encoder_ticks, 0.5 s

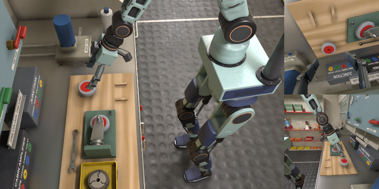R joints 7 25 2 125 0 1 -1, 552 -40 132, 49 -3 -87, 6 100 1, 99. Torso joints 437. Base. Camera 480 681 1010, -10 -56 -82, -98 18 0
2124,2335,2072,3471,2046,2055,2035,99,437,0,0,2048

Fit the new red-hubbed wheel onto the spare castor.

2110,2377,2051,3472,2049,2013,2038,99,437,0,0,2048
